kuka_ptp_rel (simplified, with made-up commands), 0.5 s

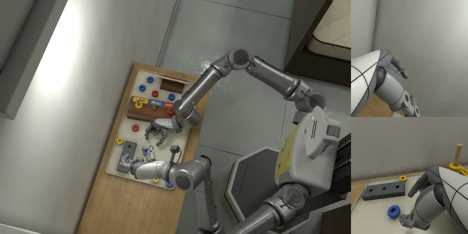R joints 104 33 -97 82 -121 38 -54, 726 123 848, 17 65 -74, 97 -25 0, 27, tips 14 21 134, 16 81 135, 7 47 80, -11 43 71. L joints 98 73 -44 95 71 -84 108, 702 315 1308, 58 -58 -57, -70 -71 1, 27, tips 15 -21 123, 16 -81 124, 7 -47 80, -11 -43 71. Torso joints 506. Camera 484 617 2517, 10 -36 -93, -95 -32 2

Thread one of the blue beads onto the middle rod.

R: PTP_REL {A1 -0.68, A2 -0.84, A3 0.09, A4 -0.50, A5 -1.05, A6 0.09, A7 0.67}
R: GRIP(26.7)
L: PTP_REL {A1 -0.01, A2 -0.02, A3 -0.01, A4 -0.06, A5 0.00, A6 0.02, A7 -0.04}
L: GRIP(27.1)
